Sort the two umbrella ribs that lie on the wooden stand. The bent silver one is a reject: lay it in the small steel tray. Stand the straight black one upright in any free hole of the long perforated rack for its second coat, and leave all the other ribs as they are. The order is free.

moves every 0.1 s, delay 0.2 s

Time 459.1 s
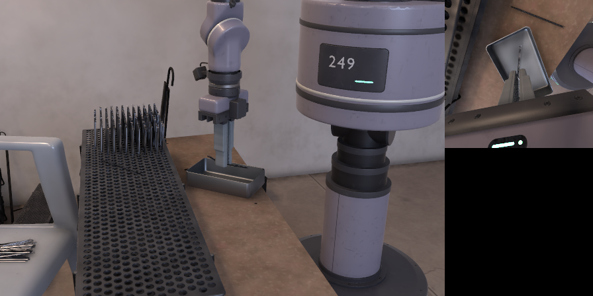C520 R501605501500600500560500580006e510457506

R500518500500500500500
R500514500
R500509500
R500504500
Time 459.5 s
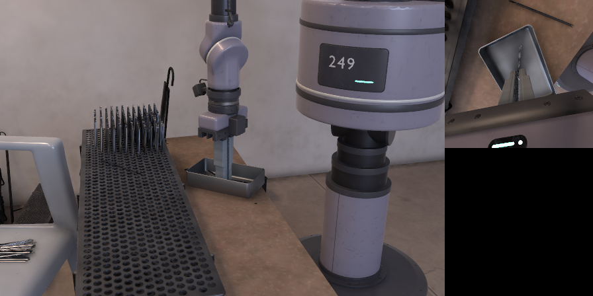C520 R501614501500600500560500580006e508466505

hold
hold
R500500500500500500520
hold
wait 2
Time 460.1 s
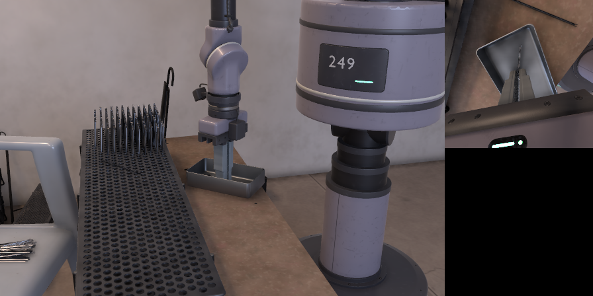C520 R501616501500600500560500580006e508468505

hold
hold
R500498500
R500487501
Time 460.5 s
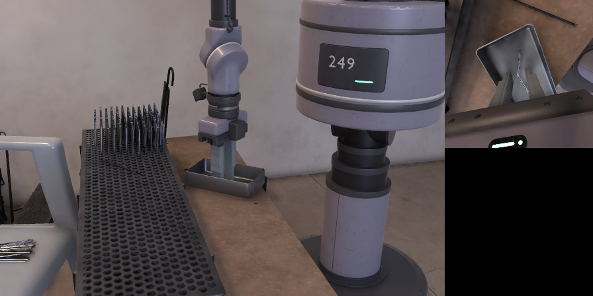C520 R501616501500600500560500580026e508468505

R500475501500499500500
R499476502499493502500
R499483504498487504500
R499487506497485505500
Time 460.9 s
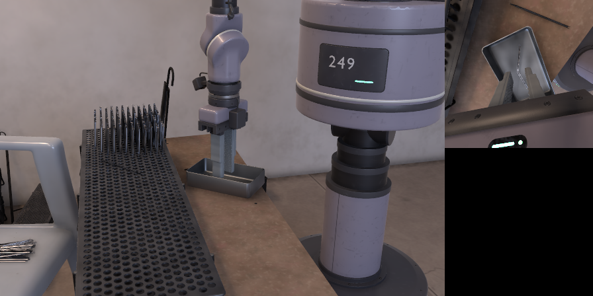C520 R501608501499600499558501581026e509462505

R498488508497485506500
R498490511498484506500
R499493513499484506500
R498495517499485506500
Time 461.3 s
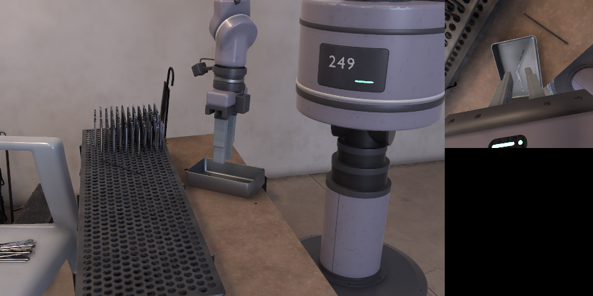C520 R500602504491599494537509592026e509455509

R497496521500485507500
R498498524501485508500
R498500525501485508500
R498500525502486508500
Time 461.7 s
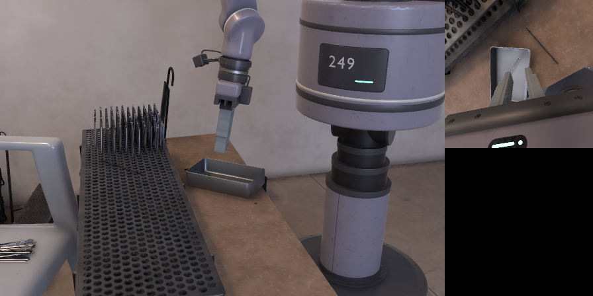C520 R499600512483598490513512598026e507453517

R498500524503486508500
R499502521504486508500
R499504518504486508500
R499507514504487508500
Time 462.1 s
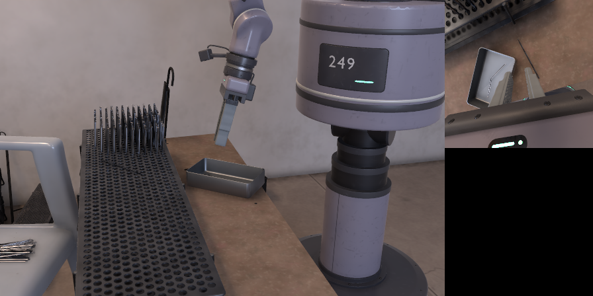C520 R498600523474596488488510599026e503456528

R499508510503488507500
R500508506503490505500
R500507503502493503500
R500504501501497502500
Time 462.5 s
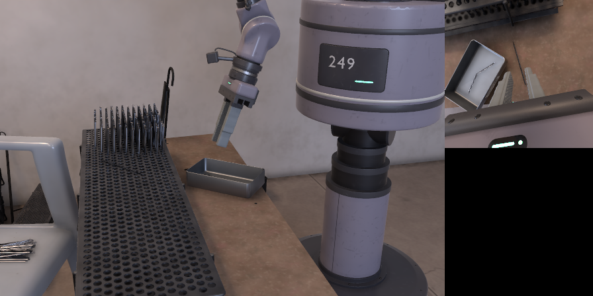C520 R498603529467593486468502595026e500462536

hold
hold
R501510499
R501520500
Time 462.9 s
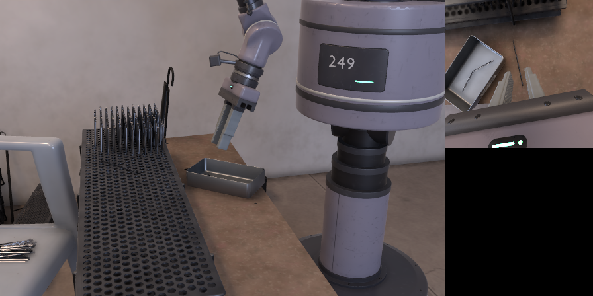C520 R498605529465593486464500593026e499465537

R501521500
R501518500
R500514500
R500509501
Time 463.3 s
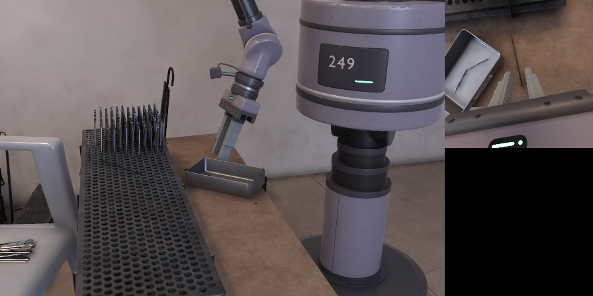C520 R498612529465593486464500593026e498472537

R500504501
hold
hold
R500501500500500500474
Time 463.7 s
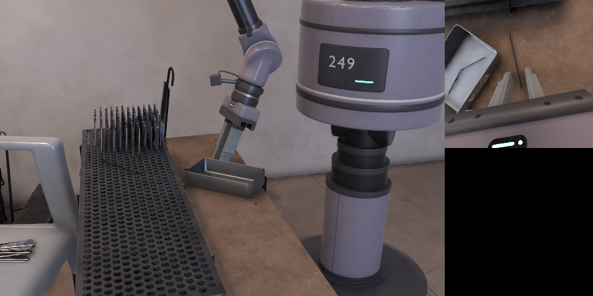C520 R498615529465593486464500593026e498476537

hold
hold
hold
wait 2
R500495499500499499500
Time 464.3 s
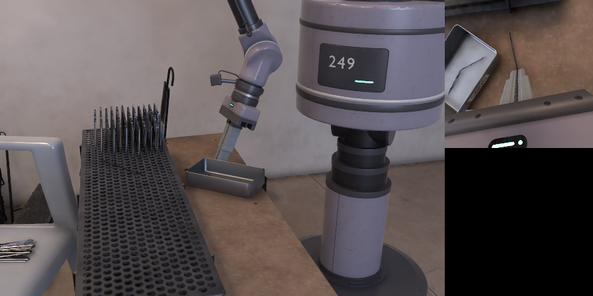C520 R498615529465593486464500593002e498476537

R500482499500498498500
R499472498501494496500
R497470495502489494500
R496472493503486493500
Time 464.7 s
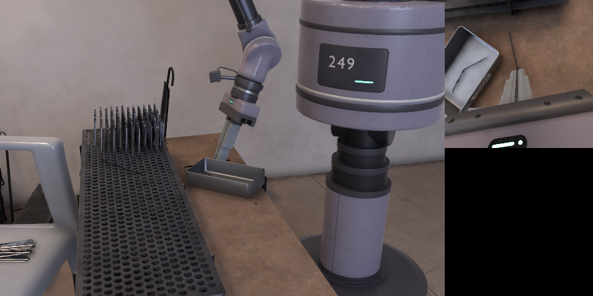C520 R498612529466593486462500593002e498472537

R496475492504484493500
R495478491505483494500
R494480490505483495500
R494482490505484496500
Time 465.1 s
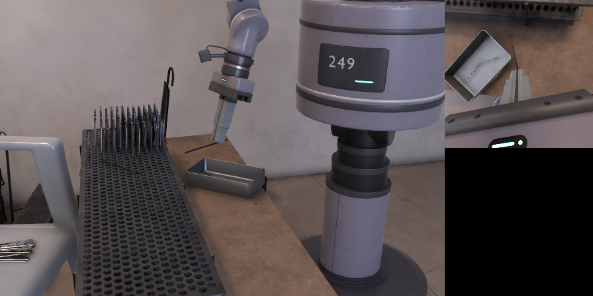C520 R497599527477596485445500583002e502455536

R493483490506484497500
R493484489507484497500
R494485489507484498500
R494485489507484498500
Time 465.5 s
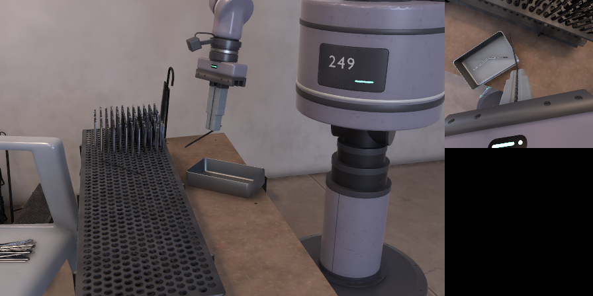C520 R494591522486598488426498567002e507444531

R495485490508484498500
R495485490508483498500
R494485490509484499500
R494485490510484499500
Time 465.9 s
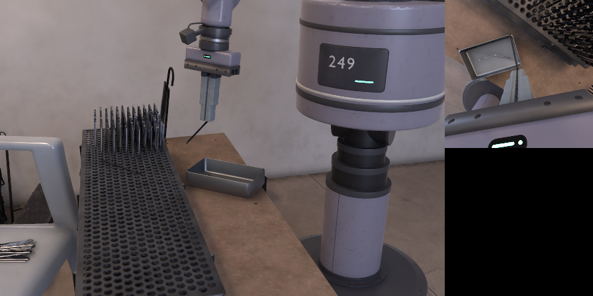C520 R491584517491600497411494546002e512438524

R495486490510484499500
R494486490510485499500
R494486490511485500500
R494487490512485500500
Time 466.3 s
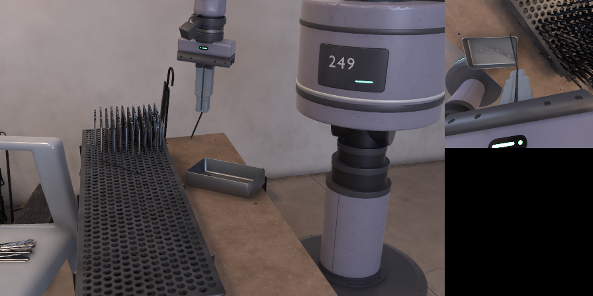C520 R489577513492599509403490521002e517434516

R493489490512486500500
R493490490512486500500
R493491489513486501500
R492492489513487501500
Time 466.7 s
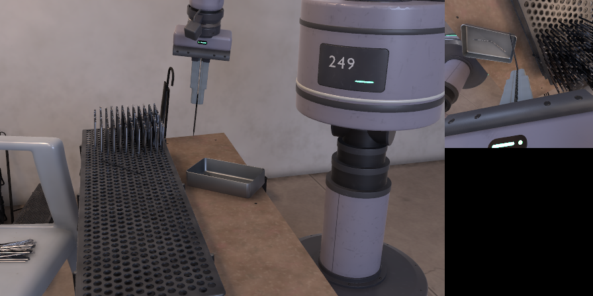C520 R486572509489596524401489496002e522433508

R492493488513487501500
R491494488514487502500
R490496487515488503500
R489497486515489503500
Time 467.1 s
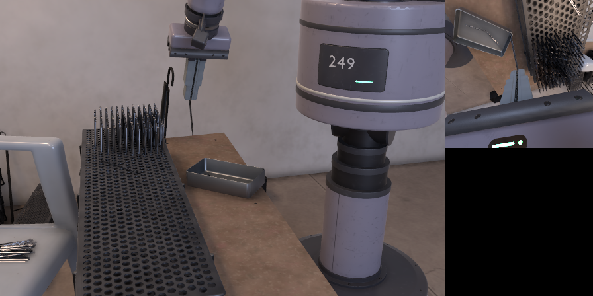C520 R483568504482590539404492473002e525436500

R489498486515489503500
R488500485515489505500
R486502483515490506500
R485503482516491507500
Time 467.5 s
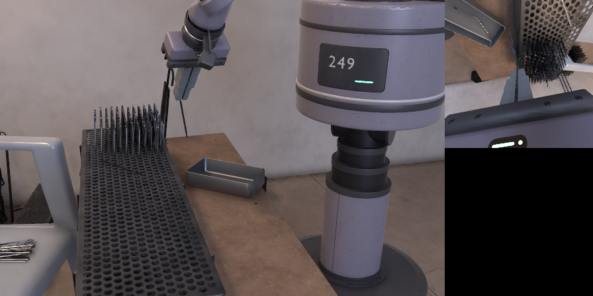C520 R478566498471579554411497455002e528444489

R484504481516493508500
R483506481515494510500
R484509483514495511500
R489511488512497510500
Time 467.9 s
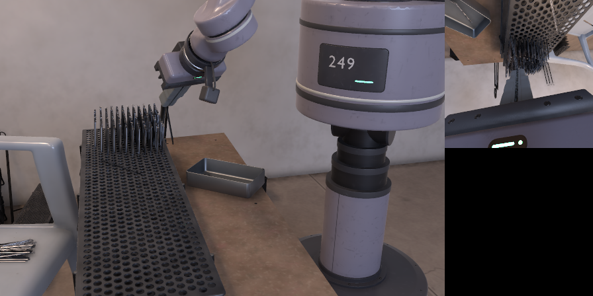C520 R472567490457561566417501444002e530460479

R494512494510498509500
R496510498506498506500
hold
hold
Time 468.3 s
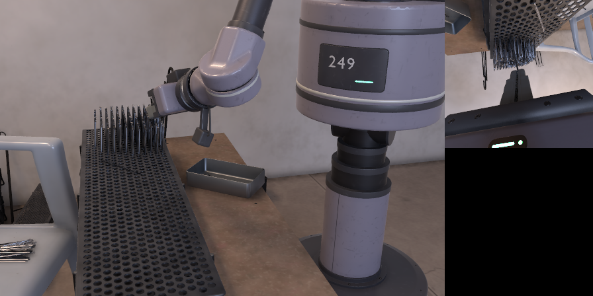C520 R467571484447541574419501441002e533481474

R500500500500500500500
hold
hold
R500505501
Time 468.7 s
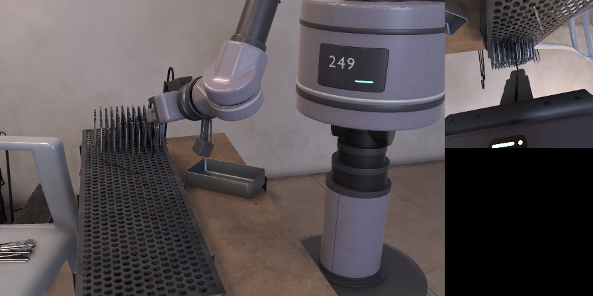C520 R466572484445538574420500440002e533484473

R500511502
R500514502
R500515501
R500518500
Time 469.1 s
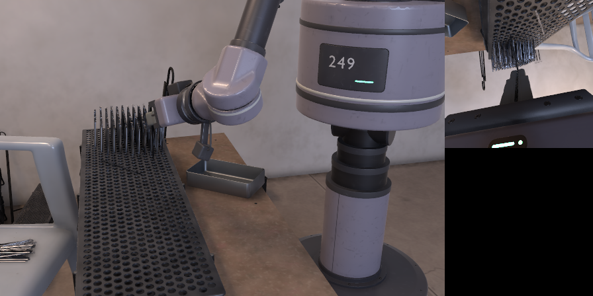C520 R466575484445538574420500441002e533486474

R500521500
R500522500
R499520499
R499515499
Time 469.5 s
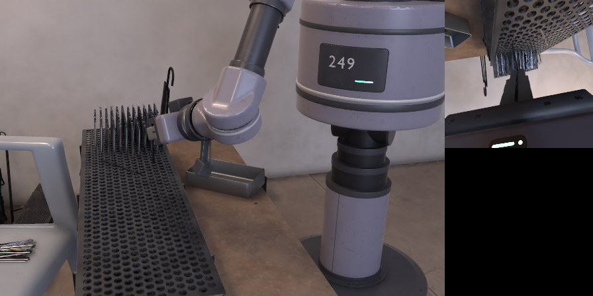C520 R466582485445538575419500441002e533495474

R500510500
R500505500
hold
hold
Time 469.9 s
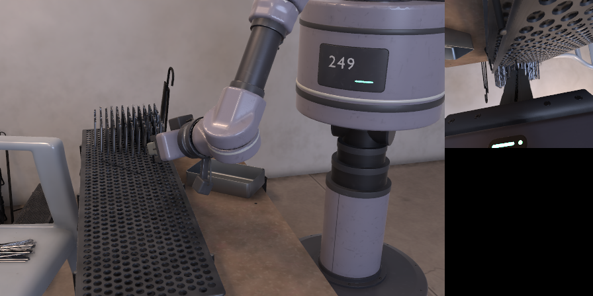C520 R466589485445538574420500441002e534503476

hold
R500500500500500500540
R500500500500500500540
R500500500500500500540
R500500500500500500540
R500500500500500500540
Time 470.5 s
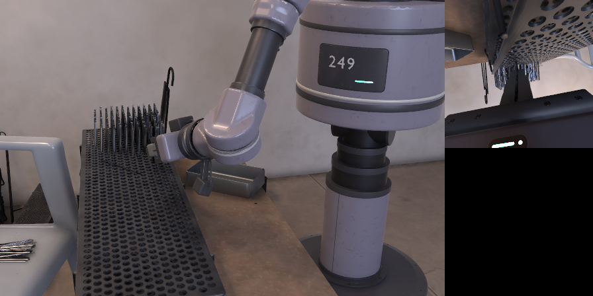C520 R466590485445538574420500440002e534503476

R500500500500500500522
hold
hold
R503496496
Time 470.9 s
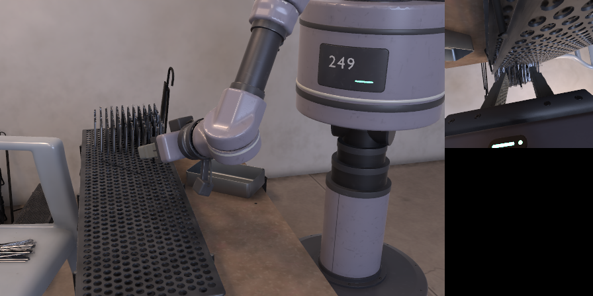C520 R466590485445538574420500440042e534503476

R509489488
R513480483
R513470483
R511464485
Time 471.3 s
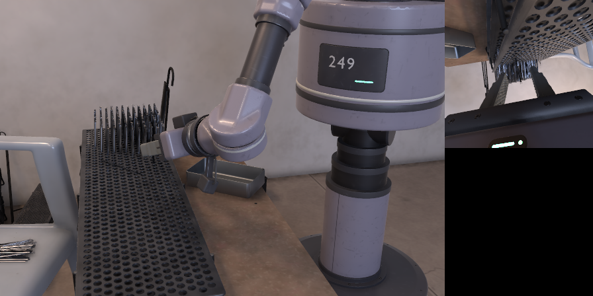C520 R469586481445538574420500440045e536501474

R508463490
R505468494
R503476496
R502485498
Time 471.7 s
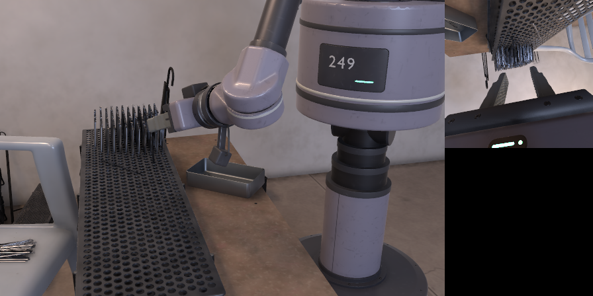C520 R473571475444539574420500440045e538487470

R501494499
hold
hold
hold
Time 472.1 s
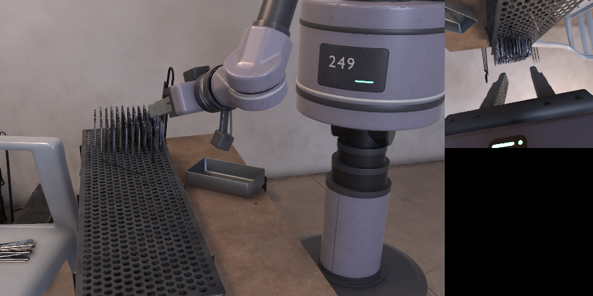C520 R474566474445538574420500440045e539480469

hold
hold
hold
hold
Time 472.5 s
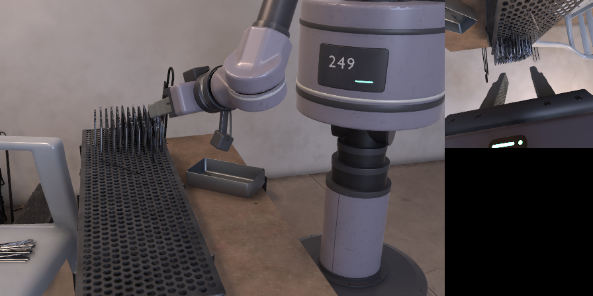C520 R474566474445538574420500440045e539481469

hold
hold
hold
hold
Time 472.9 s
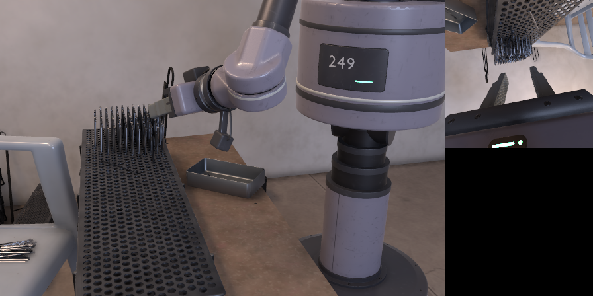C520 R474566474445538574420500440045e539481469

done
